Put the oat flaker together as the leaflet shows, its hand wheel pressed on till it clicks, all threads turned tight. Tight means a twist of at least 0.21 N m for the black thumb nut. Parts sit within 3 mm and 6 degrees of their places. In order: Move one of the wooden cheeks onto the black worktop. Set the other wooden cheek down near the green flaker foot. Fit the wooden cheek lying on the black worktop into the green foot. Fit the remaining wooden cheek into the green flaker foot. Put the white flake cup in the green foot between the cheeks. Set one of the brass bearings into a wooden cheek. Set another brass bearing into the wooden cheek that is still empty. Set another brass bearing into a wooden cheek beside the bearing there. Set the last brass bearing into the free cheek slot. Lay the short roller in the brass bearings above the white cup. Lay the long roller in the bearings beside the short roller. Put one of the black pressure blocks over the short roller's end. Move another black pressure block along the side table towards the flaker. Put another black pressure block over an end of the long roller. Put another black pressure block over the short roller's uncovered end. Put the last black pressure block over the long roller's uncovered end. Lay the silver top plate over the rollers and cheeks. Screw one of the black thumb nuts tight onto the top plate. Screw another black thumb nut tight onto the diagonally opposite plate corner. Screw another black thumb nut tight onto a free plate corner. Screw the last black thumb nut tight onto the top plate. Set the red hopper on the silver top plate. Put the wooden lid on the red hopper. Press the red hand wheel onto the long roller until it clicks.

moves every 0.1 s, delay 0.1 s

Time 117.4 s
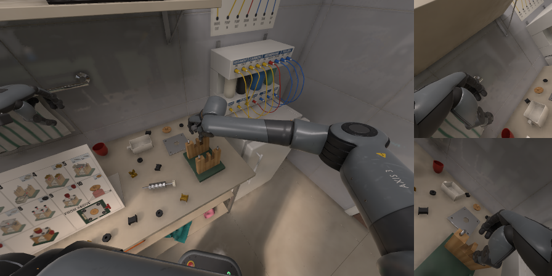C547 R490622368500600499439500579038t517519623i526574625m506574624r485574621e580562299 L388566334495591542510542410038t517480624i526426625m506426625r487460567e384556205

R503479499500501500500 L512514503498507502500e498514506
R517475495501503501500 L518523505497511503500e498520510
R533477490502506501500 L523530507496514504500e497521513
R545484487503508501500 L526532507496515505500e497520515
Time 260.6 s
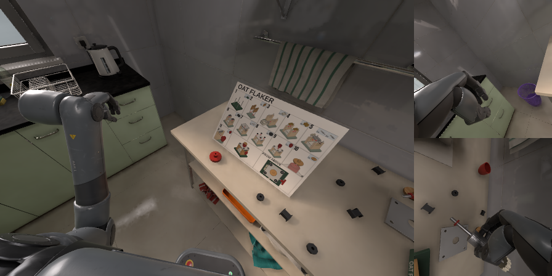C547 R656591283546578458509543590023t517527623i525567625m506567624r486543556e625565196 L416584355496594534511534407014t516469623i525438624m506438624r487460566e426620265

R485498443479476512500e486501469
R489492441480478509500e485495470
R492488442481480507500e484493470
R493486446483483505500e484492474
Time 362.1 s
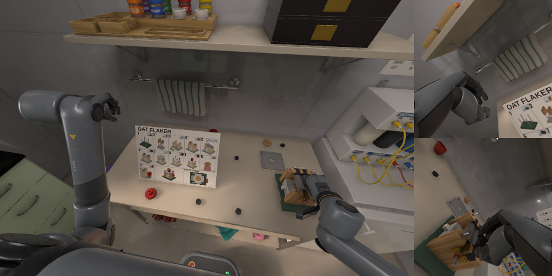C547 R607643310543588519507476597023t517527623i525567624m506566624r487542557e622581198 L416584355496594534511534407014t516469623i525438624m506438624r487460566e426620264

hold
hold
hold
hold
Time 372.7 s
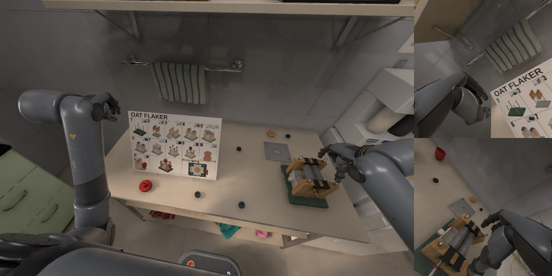C547 R617616326518598498507500600053t517498624i528592625m506544575r487540567e619596218 L416584355496594534511534407014t516469623i525438624m506438624r487460566e426620265

R514517550501504502500t500509492i499490488 L499500500
R514516549502504502500t500509488i500496493 L500500500
R513516549502504503500t500504493i500498495 L500500500
R509520549501504503500t500502497i500499499
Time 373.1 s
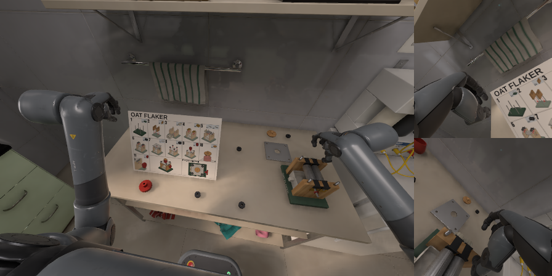C547 R623623347513599498514500599036t517510614i527582615m506544575r487540567e618597237 L416584355496594534511534407014t516469623i525438624m506438624r487460566e426620265

R504522549501504503500t500504502i499494498m500500498r500500499
R493526545502505504500t500501498i500500499m500500499r500501500
R482530539502506505500
R473532532502507505500m500500501r500500501
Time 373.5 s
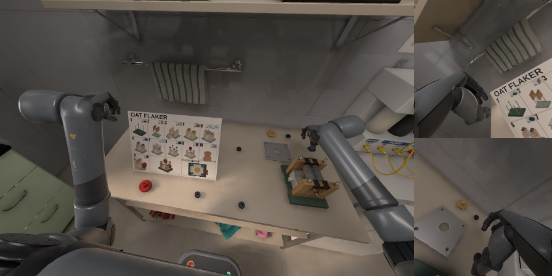C547 R620634366507600498521501598034t517512613i527580613m506544574r487541566e610599254 L416584355496594534511534407014t516469623i525438624m506438624r487460566e426619265

R469531527502507505500
R472526520502505504500
R479519513502504503500
R489510507
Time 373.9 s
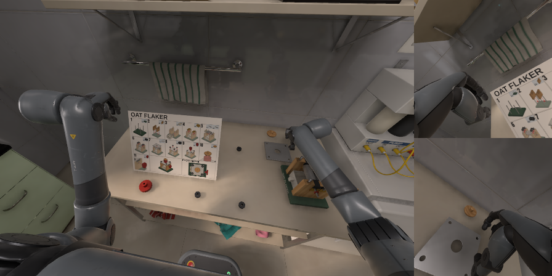C547 R609645375500600499529500596035t517511612i527581613m506544575r487540567e601603262 L416584355496594534511534407014t516469623i525438624m506438624r487460566e426619265

R496503502
hold
hold
R500500500
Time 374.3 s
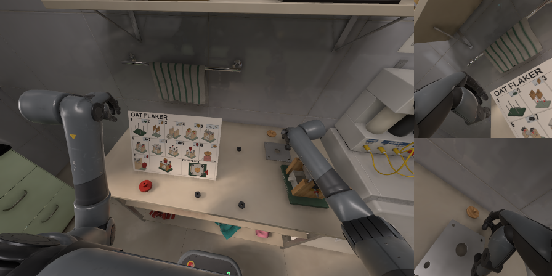C547 R608646376500600500529500596035t517511612i527581613m506544575r487540567e600603263 L416584355496594534511534407014t516469623i525438624m506438624r487460566e426619265

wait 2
R495509511
R490518521501500500500
R488523521501499500500 L499500500
R492525514
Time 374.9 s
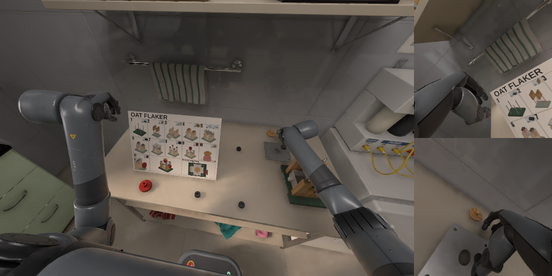C547 R604652382500600501529499596035t517511612i527581613m506544575r487540567e595602269 L416584355496594534511534407014t516469623i525438624m506438624r487460566e426619265

R497525506
R500523500
R501514499 L501500500
R501506499
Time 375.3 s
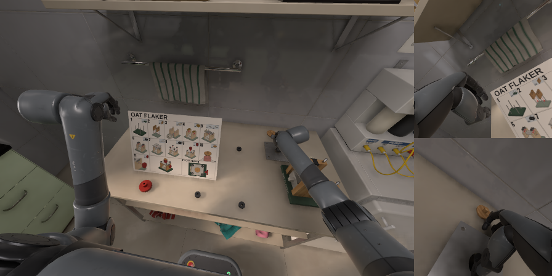C547 R604662384500600501529499596035t517511612i527581613m506544575r487540567e591603271 L416584355496594534511534407014t516469623i525438624m506438624r487460566e426619265

hold
hold
hold
hold
R500500500
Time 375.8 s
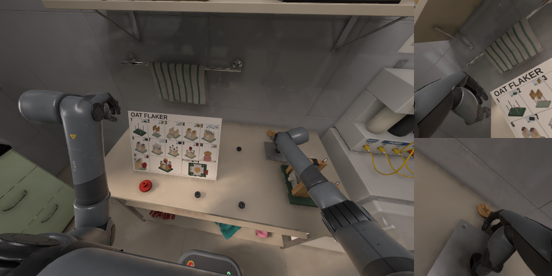C547 R604662384500600501529499596035t517511612i527581613m506544575r487540567e591603271 L416584355496594534511534407014t516469623i525438624m506438624r487460566e426620265

R500501500
R500502500
R500502500
hold
R499502501 L500500500
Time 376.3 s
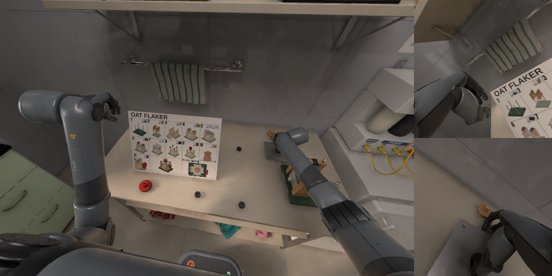C547 R604662384500600501529499596035t517511612i527581613m506544575r487540567e591603271 L416584355496594534511534407014t516469623i525438624m506438624r487460566e426620265

hold
L500500500
hold
Rt501505496i500495496
R500503500
R500504500t500505497i499495497
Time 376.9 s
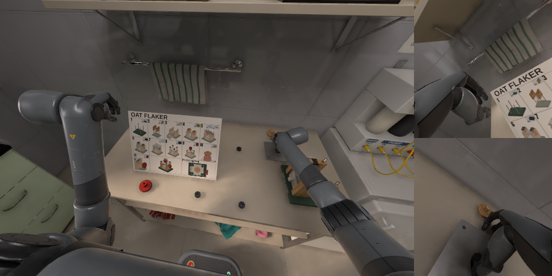C547 R604662384500600501529499596031t517514610i527578611m506544575r487540567e591603272 L416584355496594534511534407014t516469623i525438624m506438624r487460566e426620265

R500503500t500499500i500496499
Rt500505499i500496499r500500499
Rt501515497i499488496m500500497r500500497
R501502499t502524493i498480491 L501500501
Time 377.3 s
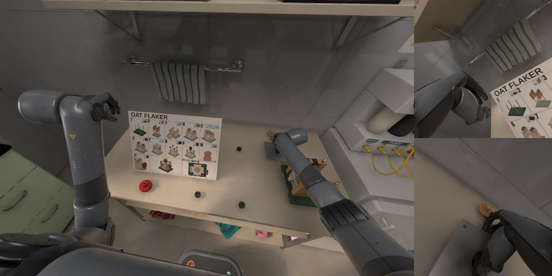C547 R604663385500600501529499596027t517515608i527575609m506544575r487540567e591603272 L416584355496594534511534407014t516469623i525438624m506438624r487460566e426620265

Rt503526492i498478490m500500497r500500497
Rt503527492i498477490m500500497r500500497
Rt503526491m500500497r500500497
Rm500500497r500500497
